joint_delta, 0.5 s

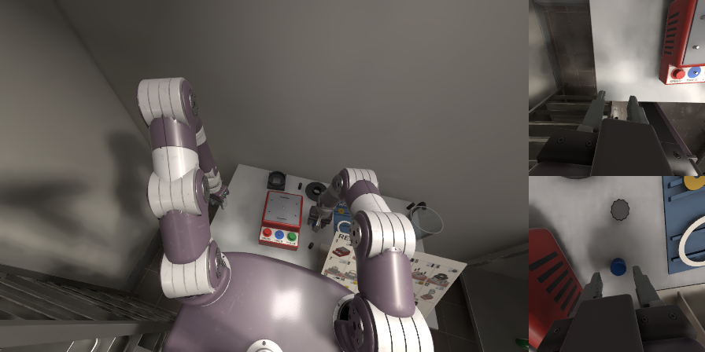R joints -11 70 27 70 1 13 10, 454 -112 43, 0 0 -100, 0 -100 0, 54. L joints 23 43 -6 137 1 6 -33, 333 302 252, 0 0 -100, -16 -99 0, 39. Torso joints 898. Base. Camera 14 22 965, 57 16 -81, 28 -96 0

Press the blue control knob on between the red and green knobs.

R502499500500500500498500 L497500501501499498503500 B500500500
